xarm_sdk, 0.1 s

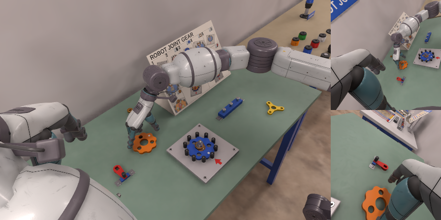R 865 201 53, -1 0 -100, 32 95 0, 79, tips 22 -10 153, 21 126 154, 9 54 92. L 670 560 478, 0 1 -100, -61 79 0, 119, tips 21 14 152, 30 -130 154, 6 -130 154. Base. Camera 380 644 820, 45 -56 -70, -83 -55 -9
right.set_servo_cartesian([865.1, 200.9, 53.5, -179.9, -0.3, 161.6])
right.set_gripper_position(567)
right.move_thumb(21.5, -9.7, 153.0)
right.move_index(21.5, 125.9, 154.0)
right.move_middle(8.6, 54.1, 92.5)
left.set_servo_cartesian([670.0, 560.4, 478.4, 179.8, 0.2, -142.1])
left.set_gripper_position(850)
left.move_thumb(21.4, 13.5, 151.9)
left.move_index(29.9, -129.6, 153.6)
left.move_middle(5.8, -130.1, 154.5)
base.move(0.0, 0.0, 0.0)

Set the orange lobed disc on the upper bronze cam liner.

right.set_servo_cartesian([873.7, 204.7, 36.5, -180.2, 0.1, 163.6])
right.set_gripper_position(568)
right.move_thumb(21.5, -9.1, 153.4)
right.move_index(21.5, 126.3, 153.8)
right.move_middle(8.6, 54.1, 92.6)
left.set_servo_cartesian([669.3, 560.2, 478.7, 179.8, 0.2, -142.1])
base.move(-0.1, 0.1, 0.0)
